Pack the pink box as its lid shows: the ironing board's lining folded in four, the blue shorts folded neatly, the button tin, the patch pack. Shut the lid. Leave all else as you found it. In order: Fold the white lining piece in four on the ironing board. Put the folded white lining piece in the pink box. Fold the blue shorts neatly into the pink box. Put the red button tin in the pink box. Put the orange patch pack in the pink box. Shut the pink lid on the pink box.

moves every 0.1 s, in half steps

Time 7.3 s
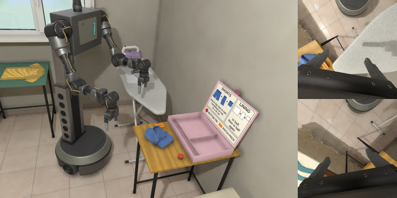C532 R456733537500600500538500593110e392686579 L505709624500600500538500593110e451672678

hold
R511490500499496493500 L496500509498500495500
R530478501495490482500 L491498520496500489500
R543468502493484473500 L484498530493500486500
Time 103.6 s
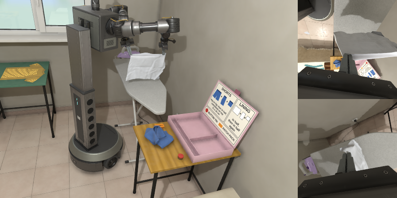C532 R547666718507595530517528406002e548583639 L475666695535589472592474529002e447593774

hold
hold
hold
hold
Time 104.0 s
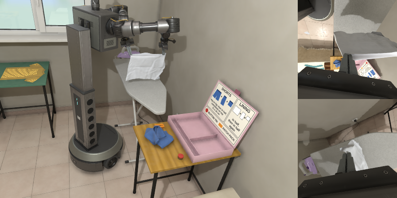C532 R547666718507595530517528406002e548583639 L475666695535589472592474529002e447593774

hold
hold
hold
hold
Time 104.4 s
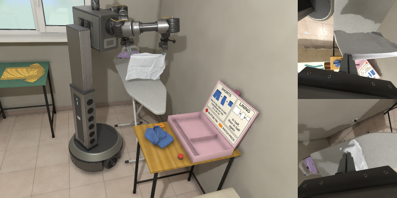C532 R547666718507595530517528406002e548583639 L475666695535589472592474529002e447593774

hold
R493514510 L490516507
R482530516 L484530517
R477536521 L481536522
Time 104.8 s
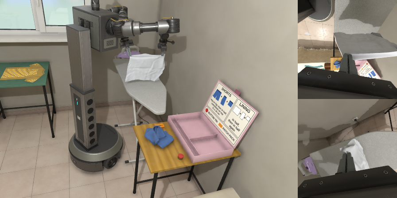C532 R544669719508595530517528406002e548584641 L473669697535589472592474529002e446596776

R478536523 L482538525
R480542530500500500500 L483542532
R483546538 L483546538501500503500
R486548546500498500500e502516558 L484548545
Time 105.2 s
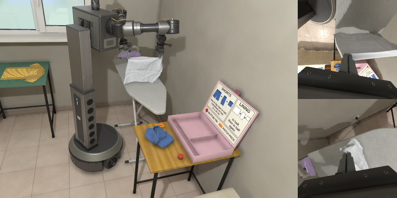C532 R540678726508595530517528406002e549588650 L470678704534590472592475529002e443603782

R485546548499498502500e501518562 L485548548501500503500
R485546548 L483548547500500504500
R484546545 L482546545
R485546544500498500500 L485546544501500503500
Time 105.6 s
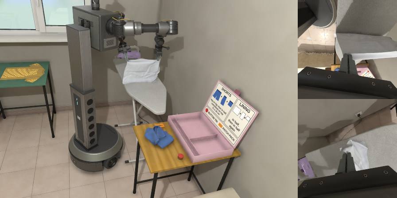C532 R537689736506596529518527405002e549593662 L466689714532591472593476529002e437612791

R485546544 L485546544501498503500
R486546544 L484548545
R486546544500498500500 L484546545501500503500e464530536
R486544544 L484546545500500504500
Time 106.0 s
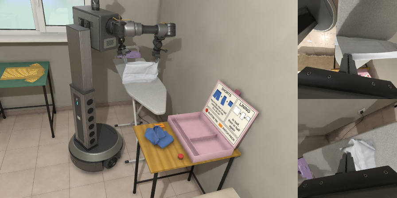C532 R534699746505596528519527406002e547600674 L464699723530591473593478529002e429620799

R486544544e485528548 L485546544500500504500
R486544544502498501500e484528545 L485544544501500503500
R484544545504498500500e484534541 L484542545
R484542545504498500500e483536538 L483542547501500503500
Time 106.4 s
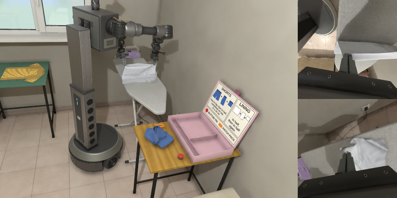C532 R531708755504595530520528406002e544607684 L460708733529592474593479529002e420626806

R486540546504498500500e481536537 L484542545
R486540546504498500500e480536535 L484542545501500503500
R484544545504496500500e476536538 L483544547
R486542546504496500500e475534537 L484542545501500503500
